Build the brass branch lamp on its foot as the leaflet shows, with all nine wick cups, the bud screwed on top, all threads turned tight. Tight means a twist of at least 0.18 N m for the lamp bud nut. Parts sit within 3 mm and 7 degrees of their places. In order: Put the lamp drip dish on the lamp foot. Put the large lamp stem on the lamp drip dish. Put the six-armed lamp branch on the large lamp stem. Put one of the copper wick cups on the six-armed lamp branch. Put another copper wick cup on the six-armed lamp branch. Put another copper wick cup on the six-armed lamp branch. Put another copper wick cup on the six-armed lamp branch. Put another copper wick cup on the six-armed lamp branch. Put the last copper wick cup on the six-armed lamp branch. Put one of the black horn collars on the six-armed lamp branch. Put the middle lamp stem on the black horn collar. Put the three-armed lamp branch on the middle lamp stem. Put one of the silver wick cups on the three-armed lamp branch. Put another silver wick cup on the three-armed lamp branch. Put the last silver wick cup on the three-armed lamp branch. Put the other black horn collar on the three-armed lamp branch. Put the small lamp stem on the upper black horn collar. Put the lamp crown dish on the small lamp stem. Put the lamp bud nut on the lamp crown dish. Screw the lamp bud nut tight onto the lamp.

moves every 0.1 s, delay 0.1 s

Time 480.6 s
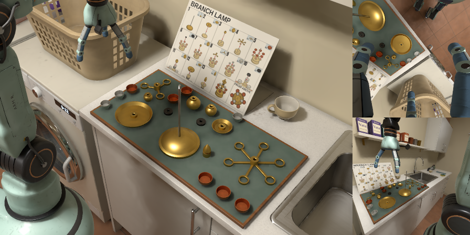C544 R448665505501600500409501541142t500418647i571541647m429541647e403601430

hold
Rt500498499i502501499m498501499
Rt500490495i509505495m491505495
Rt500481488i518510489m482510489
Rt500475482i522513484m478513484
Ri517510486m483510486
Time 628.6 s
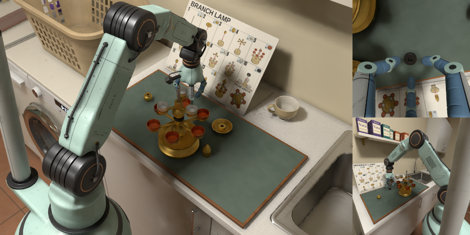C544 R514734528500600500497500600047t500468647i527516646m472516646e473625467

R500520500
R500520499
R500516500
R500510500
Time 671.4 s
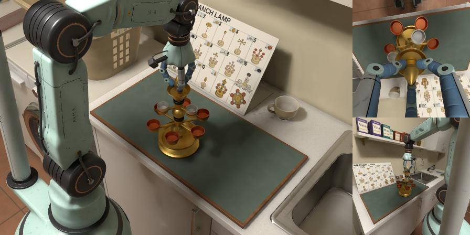C544 R503683483501600500505500600022t500481646i516510646m484510645e443602423

R500501499500552501500
R500501499499552500500
R500501499499552500500
R500501499500552500500
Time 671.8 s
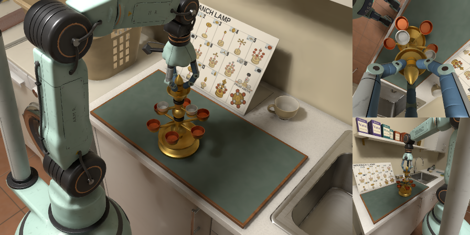C544 R503683484500600500567500574021t500481646i516510646m484510645e444602423

R500501499500552500500
R500501499500552501500
R500501499500552501500
R499500499499551500500
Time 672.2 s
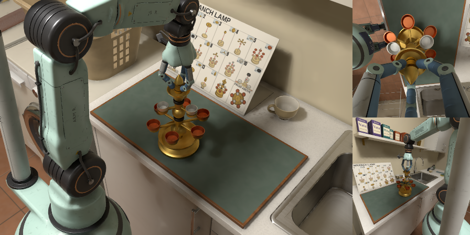C544 R504683483500600500600500504021t500481646i516509646m484509645e444602423

R499501500499552500500
R499501500500553500500
R500501499500553500500
R500501500500552500500
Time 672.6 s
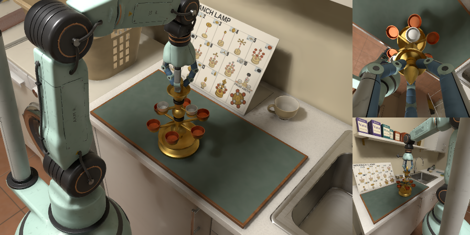C544 R504683483500600500573500432021t500481646i517509646m484509645e443602423

R499501500499552500500i491494495m505496497
R499501500499552500500
R500500500500552500500
R500500500500552500500
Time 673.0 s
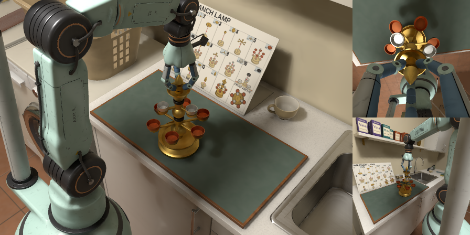C544 R504683483500600500494500400021t500481646i517509645m484509645e443602423

R500501500500549501500
R500501500500531500500
hold
R500501500500501500500
